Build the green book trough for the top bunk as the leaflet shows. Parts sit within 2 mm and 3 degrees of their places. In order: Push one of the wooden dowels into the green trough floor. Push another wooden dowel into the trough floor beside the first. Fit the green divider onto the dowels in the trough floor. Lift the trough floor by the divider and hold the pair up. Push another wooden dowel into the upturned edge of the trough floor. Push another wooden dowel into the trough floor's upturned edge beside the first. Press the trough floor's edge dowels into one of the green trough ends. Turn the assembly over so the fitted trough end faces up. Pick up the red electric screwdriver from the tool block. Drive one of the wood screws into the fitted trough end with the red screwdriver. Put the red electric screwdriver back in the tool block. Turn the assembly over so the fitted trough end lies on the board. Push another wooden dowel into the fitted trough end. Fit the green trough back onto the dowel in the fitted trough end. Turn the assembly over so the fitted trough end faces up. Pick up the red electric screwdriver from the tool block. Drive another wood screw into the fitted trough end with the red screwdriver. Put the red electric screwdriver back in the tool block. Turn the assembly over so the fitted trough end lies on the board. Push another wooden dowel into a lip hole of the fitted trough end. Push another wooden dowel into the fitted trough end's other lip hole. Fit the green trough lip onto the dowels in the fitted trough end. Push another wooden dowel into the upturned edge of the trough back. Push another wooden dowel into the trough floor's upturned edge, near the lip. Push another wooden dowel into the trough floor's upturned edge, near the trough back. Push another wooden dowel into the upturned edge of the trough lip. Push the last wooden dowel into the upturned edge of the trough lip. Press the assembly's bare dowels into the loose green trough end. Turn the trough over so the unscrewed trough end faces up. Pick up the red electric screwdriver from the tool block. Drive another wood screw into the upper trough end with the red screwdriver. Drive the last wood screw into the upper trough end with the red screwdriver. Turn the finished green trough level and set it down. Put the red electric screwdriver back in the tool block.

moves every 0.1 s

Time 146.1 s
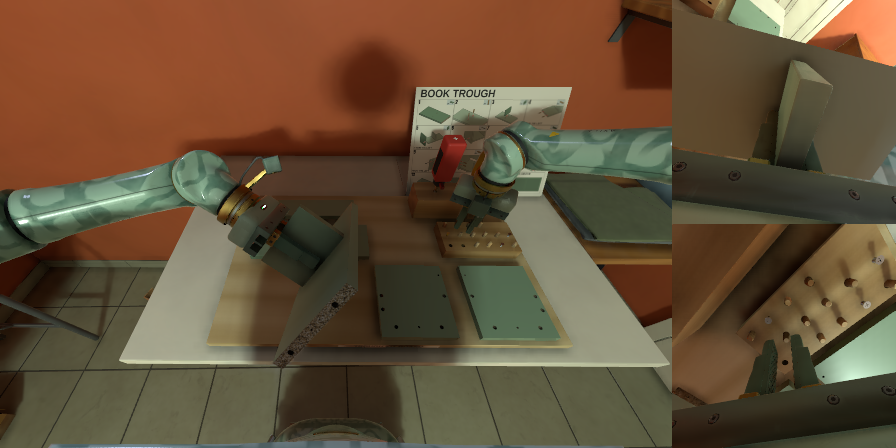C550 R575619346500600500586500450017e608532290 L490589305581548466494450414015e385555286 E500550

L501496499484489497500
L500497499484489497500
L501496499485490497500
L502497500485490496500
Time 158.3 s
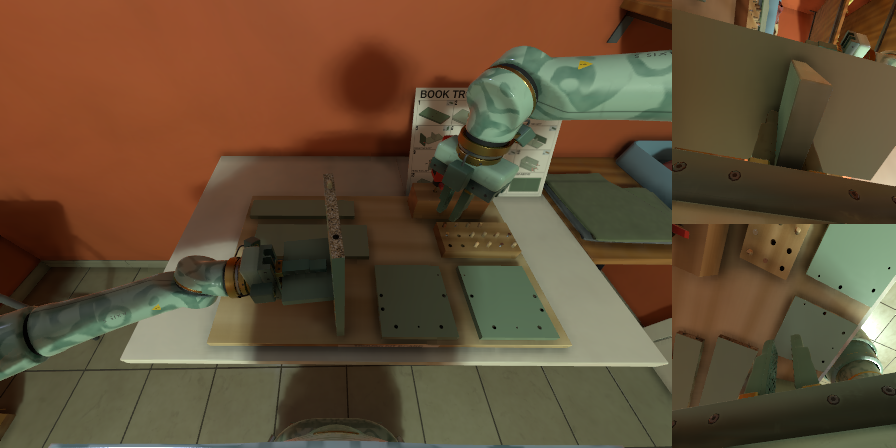C550 R553590332499600498560499420017e608517288 L494597306600498508498400500015e381580263 E500550

R543535511501506499500
R542535511501505499500
R542536511501505500500
R542536511501505500500
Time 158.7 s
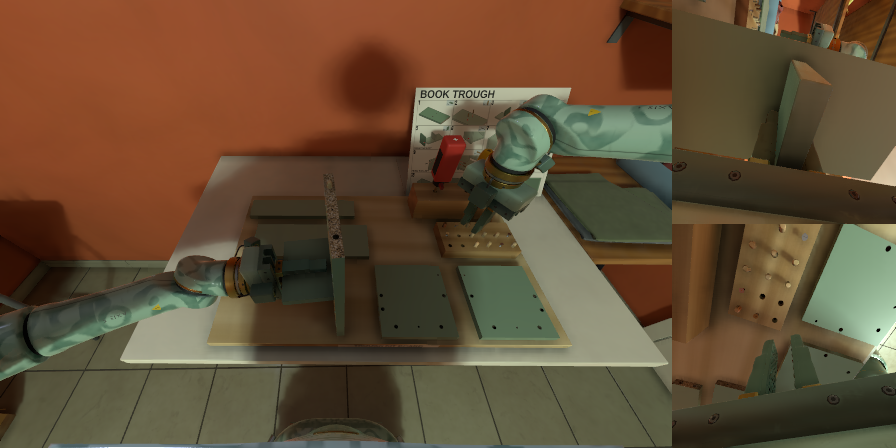C550 R572606336499600499554499416017e614526284 L494597306600498508498400500015e381580263 E500550

R539535510501504499500e507514495
R527528507501503499500
R513519504
R504510501
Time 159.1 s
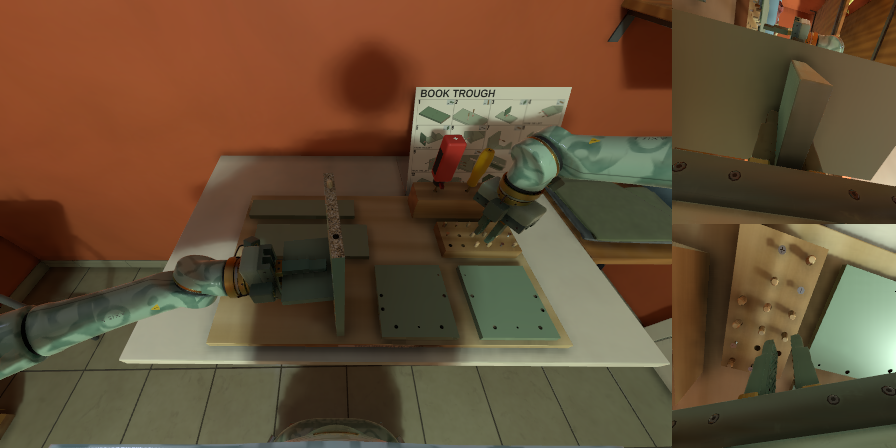C550 R583617338500600500550500413017e616531282 L494596305600498508498400500015e381580263 E500550

hold
hold
hold
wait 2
R499499500
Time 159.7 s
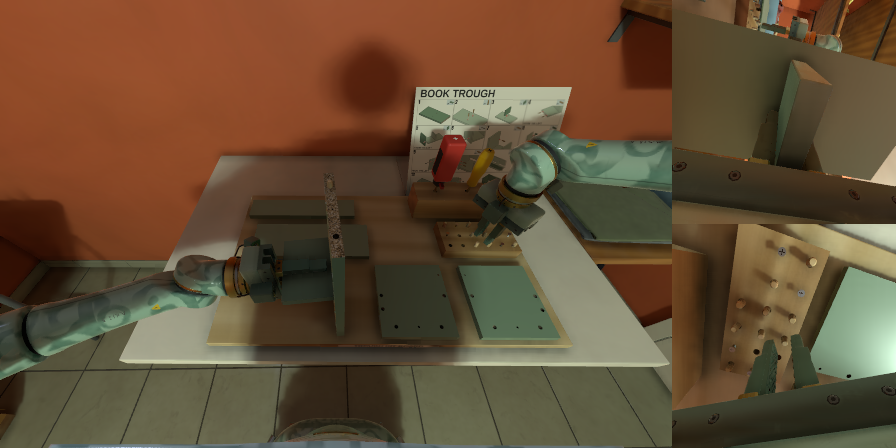C550 R584618339500600500550500413017e616531282 L494596306600498508498400500015e381580263 E500550

hold
R499500500
hold
hold
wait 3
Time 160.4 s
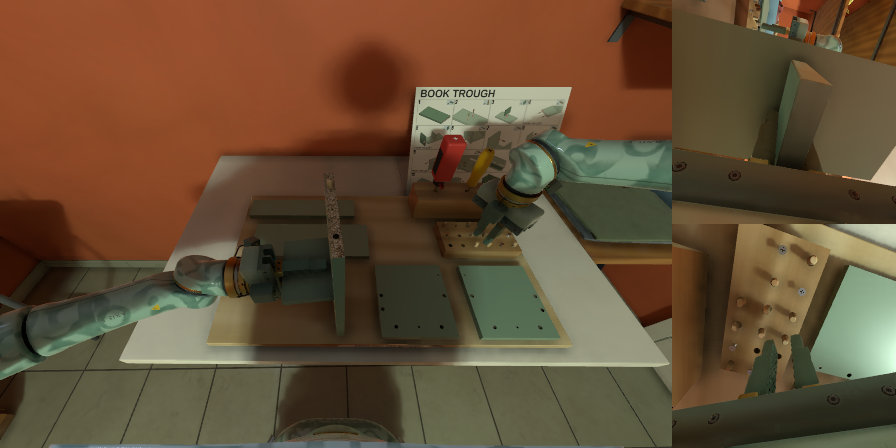C550 R584618339500600500550500413017e616531283 L494596306600498508498400500015e381580263 E500550

R500507500
R500514500
R500516500
R500513500
